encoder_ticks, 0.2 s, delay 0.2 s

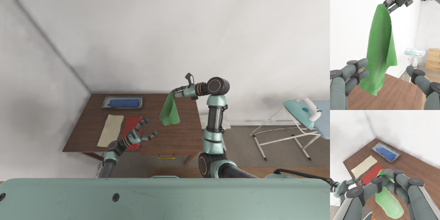R joints 18 -7 115 36 -98 63, 548 -54 1247, 42 68 -60, 75 -63 -20, 0, tips 0 -3 145, 12 7 148, -12 6 146. L joints -17 7 90 113 -59 -23, 435 83 1073, 57 -82 7, -82 -57 0, 71, tips 0 50 146, 12 -39 147, -12 -39 147. Torso joints 937. Base. Head 0 55. Camera 124 -5 1693, 57 0 -82, 0 -100 0
2251,1963,3354,2459,937,2760,0,0,-3,145,12,7,148,-12,6,146,1858,2123,3067,3329,1382,1786,71,0,50,146,12,-39,147,-12,-39,147,937,0,0,2048,2049,2673

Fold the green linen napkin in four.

2251,1963,3354,2459,937,2761,0,0,10,139,12,-6,142,-12,-3,142,1897,2112,3038,3283,1351,1815,47,0,34,146,12,-27,147,-12,-27,147,937,0,0,2048,2049,2673
